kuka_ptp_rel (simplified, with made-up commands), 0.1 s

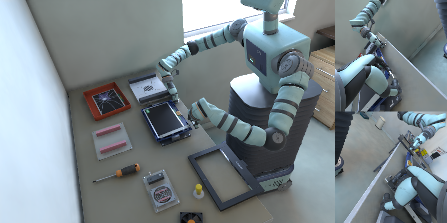R joints 63 44 -48 84 119 -81 -32, 534 -94 -1, -1 5 -100, -7 100 5, 20, tips 14 17 90, 14 62 92, 5 37 62. L joints 46 47 -22 103 111 -94 -12, 507 160 37, 5 -3 -100, -14 99 -4, 13, tips 15 -21 91, 14 -56 91, 5 -38 52. Torso joints 175. Base. Camera 747 937 797, -12 -76 -64, -97 23 -8

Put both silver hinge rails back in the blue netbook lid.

R: PTP_REL {A1 0.16, A2 -0.27, A3 -0.16, A4 0.10, A5 -0.28, A6 0.16, A7 0.36}
R: GRIP(24.8)
L: GRIP(0.0)
